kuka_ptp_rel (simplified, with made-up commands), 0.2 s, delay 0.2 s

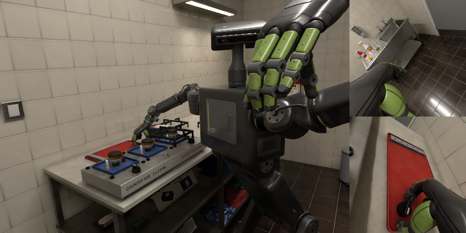R joints 83 120 -111 76 137 -42 -64, 167 -709 880, -1 0 -100, 99 -10 -1, 48, tips 15 15 124, 24 78 125, 7 78 125, -10 40 66, -21 39 60. L joints 26 115 16 100 115 -90 16, 324 426 1302, 0 0 -100, -100 0 0, 96, tips 15 12 123, 21 -106 124, 4 -106 125, -13 -107 122, -28 -104 102. Torso joints 428. Base. Camera 598 635 1350, -44 -87 -21, -88 46 -6

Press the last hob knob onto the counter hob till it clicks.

R: PTP_REL {A1 -0.17, A2 -0.19, A3 0.10, A4 0.18, A5 -0.08, A6 0.25, A7 0.32}
R: GRIP(48.3)
